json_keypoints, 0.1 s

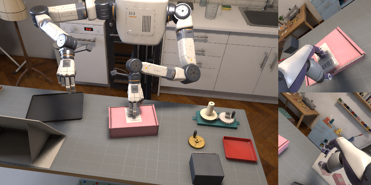R 569 -259 1104, 25 6 -97, 94 23 26, 30, tips 15 24 124, 24 69 126, 6 69 125, -10 40 66, -21 39 59. L 488 9 953, -11 -3 -99, -97 -22 11, 60, tips 15 -8 125, 23 -82 126, 6 -85 125, -10 -40 64, -21 -39 58. Base. Camera 1390 143 1802, -77 -8 -63, -13 99 2
{"right": {"points": [538.6, -266.7, 1220.2, 545.2, -265.0, 1097.8, 592.1, -253.4, 1110.7], "thumb": [14.7, 24.2, 124.1], "index": [23.6, 69.1, 125.6], "middle": [6.1, 69.2, 125.5], "ring": [-9.9, 40.5, 66.2], "little": [-21.5, 38.5, 59.1]}, "left": {"points": [501.1, 12.6, 1071.8, 449.4, 0.5, 957.0, 527.0, 18.4, 948.1], "thumb": [14.9, -8.2, 124.8], "index": [23.4, -81.9, 126.0], "middle": [6.2, -85.0, 125.3], "ring": [-9.6, -40.5, 63.7], "little": [-21.0, -39.3, 57.8]}, "base": [0.0, 0.0, 0.000]}

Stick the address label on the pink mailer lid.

{"right": {"points": [540.7, -266.6, 1219.1, 547.1, -265.0, 1096.7, 594.1, -253.3, 1109.5], "thumb": [14.7, 24.3, 124.1], "middle": [6.9, 69.4, 125.5], "ring": [-10.0, 40.3, 65.8], "little": [-21.3, 38.6, 59.2]}, "left": {"points": [495.6, 11.5, 1069.3, 436.2, -2.2, 954.5, 533.4, 20.7, 945.2], "thumb": [14.7, -2.5, 124.5], "index": [23.5, -99.6, 124.3], "middle": [6.2, -97.7, 125.2], "ring": [-9.6, -40.5, 65.5], "little": [-21.0, -39.5, 59.2]}}
